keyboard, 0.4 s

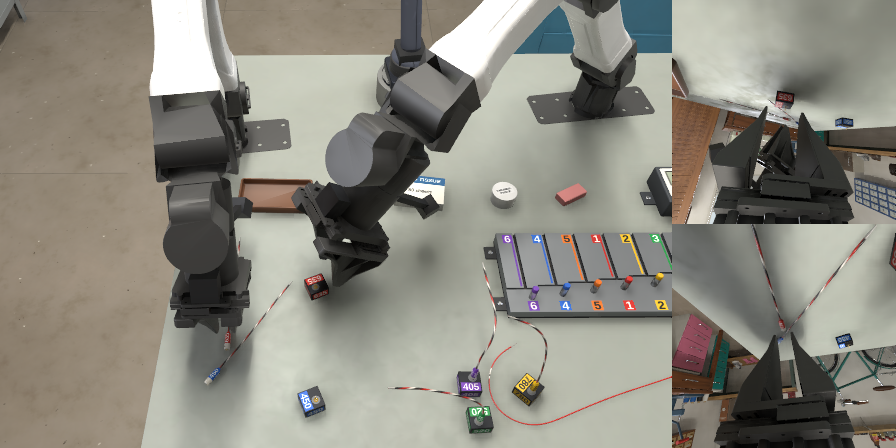R -136 658 361, 1 88 -47, 100 0 3, 18. L -6 651 438, -59 77 -25, 39 0 -92, 42. Camera 692, 0 79 61, 100 1 0

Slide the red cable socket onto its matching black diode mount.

R> a2 f21 q1 L> a8 f20 s4 k1 x1
